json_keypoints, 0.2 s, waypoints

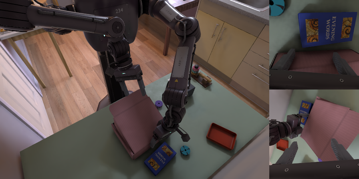R 447 -27 259, 49 10 -86, -63 -64 -43, 79. L 615 26 49, 5 -27 -96, 18 -94 28, 90. Base. Camera 847 -184 805, -59 23 -77, 40 92 -3
{"right": {"points": [387.9, -39.2, 362.5, 478.5, 4.4, 280.3, 415.5, -59.1, 237.2]}, "left": {"points": [608.2, 58.7, 164.7, 624.5, -25.8, 64.7, 604.6, 77.8, 34.2]}, "base": [0.0, 0.0, 0.000]}

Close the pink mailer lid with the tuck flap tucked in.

{"right": {"points": [391.4, -38.4, 359.0, 488.3, 8.4, 276.1, 399.5, -68.4, 226.8]}, "left": {"points": [608.1, 58.7, 165.0, 624.3, -25.7, 64.9, 604.6, 77.5, 34.5]}, "base": [-0.4, 0.4, 0.000]}
